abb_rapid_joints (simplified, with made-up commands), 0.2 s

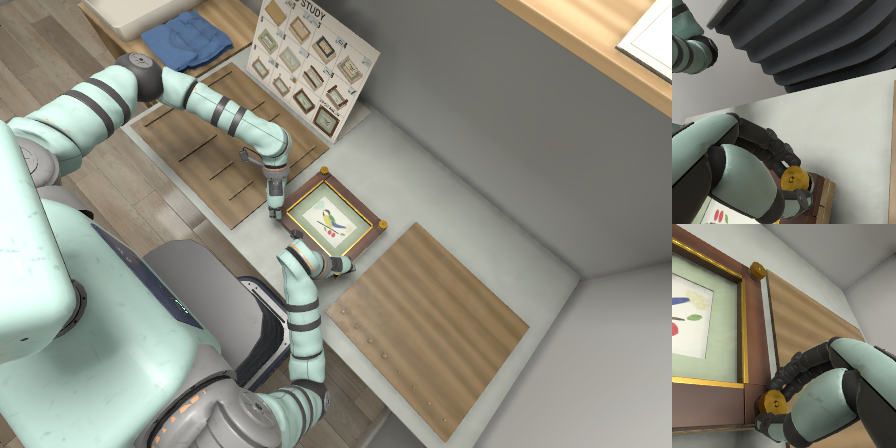R joints 12 17 -38 122 38 -146 133, 363 -159 55, 0 -1 -100, 76 -65 0, 20, tips 14 23 104, 21 55 105, 6 56 106. L joints 68 44 -85 93 133 -68 -65, 371 78 55, 0 0 -100, 65 76 0, 20, tips 13 -23 105, 21 -55 106, 5 -56 106. Torso joints 300. Base. Camera 183 -228 871, 31 18 -93, 68 -73 8
T_ROB_R: MoveAbsJ [12.4,16.8,-38.4,122.0,37.8,-145.5,132.6], v10, fine, tool0;
T_ROB_R: g_MoveTo 20.1;
T_ROB_R: Set_thumb [13.6,22.8,104.5];
T_ROB_R: Set_index [20.8,54.7,105.3];
T_ROB_R: Set_middle [5.7,56.4,105.6];
T_ROB_L: MoveAbsJ [68.4,43.7,-85.3,92.5,132.5,-68.0,-64.9], v10, fine, tool0;
T_ROB_L: g_MoveTo 20.3;
T_ROB_L: Set_thumb [13.4,-22.6,104.5];
T_ROB_L: Set_index [20.8,-54.9,105.8];
T_ROB_L: Set_middle [5.1,-56.0,106.0];
Set_torso [299.7];
Set_base [0.0,0.0,0.0];

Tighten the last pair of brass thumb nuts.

T_ROB_R: MoveAbsJ [17.7,32.8,-46.3,127.2,40.5,-126.0,118.7], v400, fine, tool0;
T_ROB_R: g_MoveTo 24.0;
T_ROB_R: Set_thumb [12.6,20.8,104.5];
T_ROB_R: Set_index [20.8,56.1,105.3];
T_ROB_R: Set_middle [5.7,59.4,105.6];
T_ROB_L: MoveAbsJ [66.9,49.1,-86.7,100.4,120.1,-50.6,-48.7], v200, fine, tool0;
T_ROB_L: g_MoveTo 23.8;
T_ROB_L: Set_thumb [13.4,-21.1,104.6];
T_ROB_L: Set_index [20.8,-56.9,105.8];
T_ROB_L: Set_middle [5.1,-58.0,106.0];
Set_base [-0.1,0.0,0.0];
